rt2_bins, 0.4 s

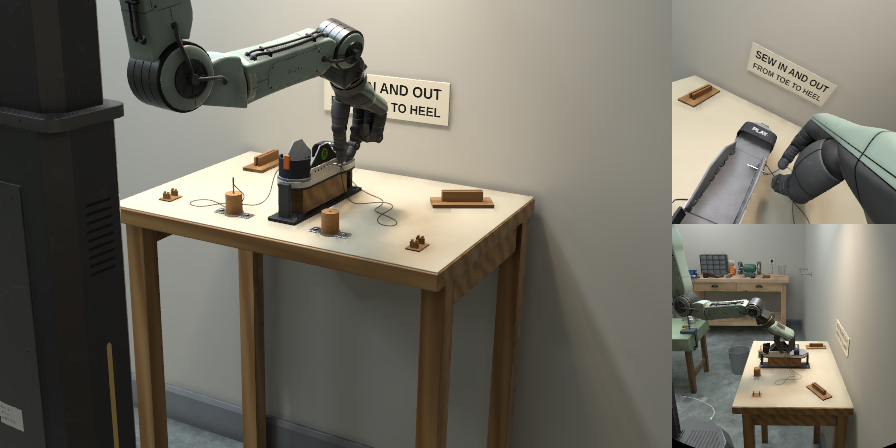R 600 -23 916, 0 18 -98, 100 -2 0, 2, tips 19 41 149, 21 72 150, 8 52 90, -13 48 80. Base. Camera -889 -977 1380, 79 52 -33, 55 -83 1

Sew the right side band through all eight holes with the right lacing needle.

0 128 132 121 170 142 127 251 128 128 128 128 128 128 128 128 128 128 128 128 128 128 128
